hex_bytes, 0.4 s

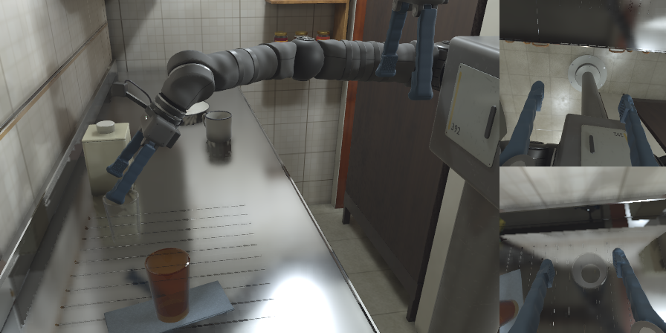R -258 389 744, -60 78 -18, -28 0 96, 98. L 243 171 678, 0 100 0, -8 0 100, 124. Camera 529, 0 43 90, 100 0 0

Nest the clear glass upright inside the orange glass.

7F181881880080080034E800800800800800800000
